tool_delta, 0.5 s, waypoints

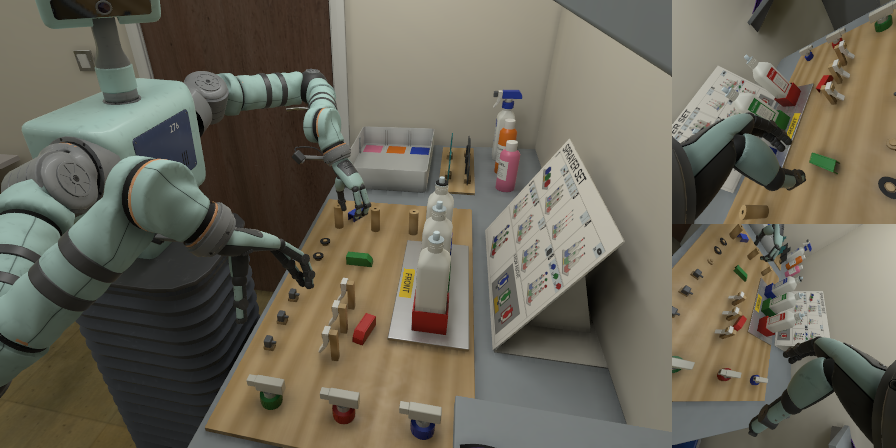R -100 377 441, 22 94 -26, 76 0 65, 81, tips 13 -10 103, 20 89 104, 6 90 105. L 8 502 877, -1 100 -1, -68 0 73, 36, tips 12 -15 104, 20 -63 105, 6 -64 105. Base. Camera 647, -3 52 85, 100 5 0

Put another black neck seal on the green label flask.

R500500500t500500500i500500500 L559562586500499524501t500500500m500501500
